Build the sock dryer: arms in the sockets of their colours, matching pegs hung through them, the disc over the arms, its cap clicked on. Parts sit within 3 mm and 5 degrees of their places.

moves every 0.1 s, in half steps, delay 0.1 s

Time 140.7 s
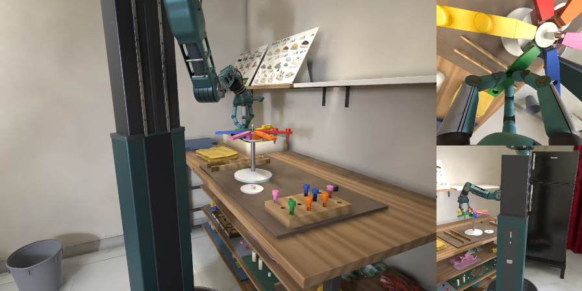C513 R526542545501600494413498451015t500485652i513508651m486508652e488499479

Ri489494494m511492494
Rt500511495i486492493m515491492
Rt500513494i484491492m516490491
R500514497t500510496i488493494m512492494
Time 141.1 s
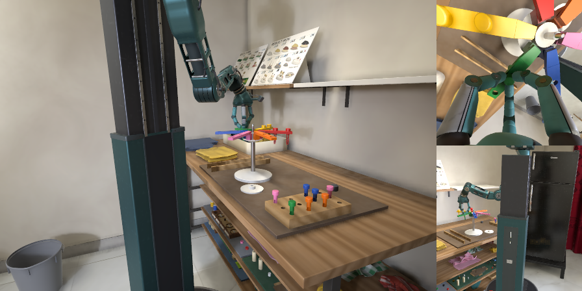C513 R526541545501600494413498451015t500485652i513508651m486508651e488499479

R501508496503500503500t500503498i496498498m504497498
R501500496504500504500t500499500i501500500m499500500
R501500496503500503500t500499500m499501500
R500500497t500498500i502501500m499501500
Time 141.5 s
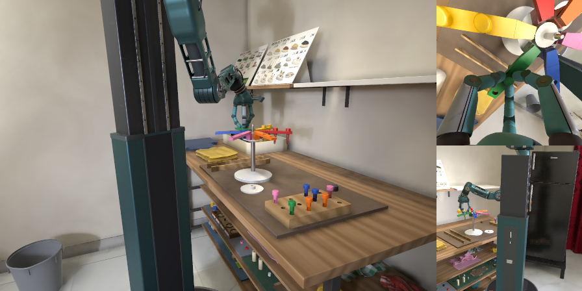C513 R526541545499600496413498451018t500483652i514508651m484509652e489500478

Rt500498500i502501500m498501500
Rt500494500i506503500m496503500
Ri507504501m494503500
Ri508504501
